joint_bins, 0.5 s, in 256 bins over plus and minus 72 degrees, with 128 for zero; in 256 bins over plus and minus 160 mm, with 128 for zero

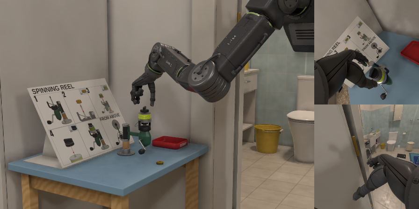R joints 134 34 -132 139 -136 75 3, 491 -103 460, 59 47 -66, 64 -77 2, 81, tips 13 -10 103, 18 89 104, 3 90 105, -11 90 102, -24 88 86. L joints 9 38 -1 102 22 -74 28, 518 397 204, 1 0 -100, -94 -34 -1, 59, tips 13 -5 105, 20 -77 106, 5 -78 105, -9 -34 56, -18 -33 50. Torso joints 850. Base. Camera -831 1138 437, 85 -50 -16, -51 -86 0

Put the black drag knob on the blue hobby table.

128 128 128 128 128 128 128 255 128 128 128 128 128 128 128 128 128 128 128 128 128 128 128 137 135 105 126 112 116 178 61 128 115 128 128 143 128 128 143 128 128 128 128 128 128 128 128 128 128 128
